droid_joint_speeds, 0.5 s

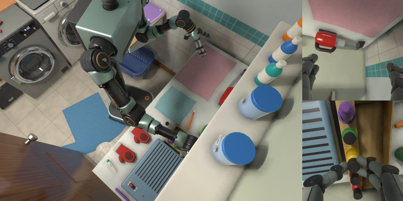R joints 33 19 65 17 -96 -74, 591 -394 970, 7 1 -100, 41 91 4, 14, tips 0 -16 145, 12 15 147, -12 15 146. L joints -1 1 136 0 -85 -89, 520 240 1146, 76 0 -64, -1 100 0, 126, tips 0 75 145, 12 -74 147, -12 -74 147. Torso joints 867. Base. Camera 433 -559 2033, -12 35 -93, 94 33 0

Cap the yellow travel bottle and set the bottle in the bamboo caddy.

[-0.01, -0.01, -0.06, -0.01, 0.07, -0.01, 1.00, 0.000, 0.000, 0.000, 0.000, 0.000, 0.000, 0.000, 0.000, 0.000, 0.00, 0.00, 0.00, 0.00, 0.00, 0.00, 0.00, 0.000, 0.000, 0.000, 0.000, 0.000, 0.000, 0.000, 0.000, 0.000, 0.000, 0.000, 0.000, 0.000]
